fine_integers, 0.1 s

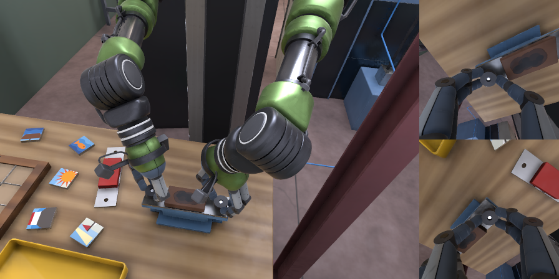R 478 -200 78, 0 0 -100, -83 -56 1, 20, tips 0 -20 145, 12 18 146, -12 17 146. L 510 -60 77, 0 1 -100, -69 -73 -1, 20, tips 0 20 145, 12 -18 146, -12 -18 146. Base. Camera 788 -119 558, -68 7 -73, 7 100 4
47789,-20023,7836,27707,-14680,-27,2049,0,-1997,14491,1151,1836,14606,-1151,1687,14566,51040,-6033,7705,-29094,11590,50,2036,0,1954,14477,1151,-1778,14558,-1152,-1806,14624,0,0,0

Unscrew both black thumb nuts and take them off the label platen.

47750,-19977,7873,30772,-6353,-101,569,0,-844,14065,1151,1002,14283,-1152,968,14365,51127,-6083,7736,-31255,2993,29,554,0,854,14077,1151,-1078,14358,-1152,-906,14324,13,7,-5
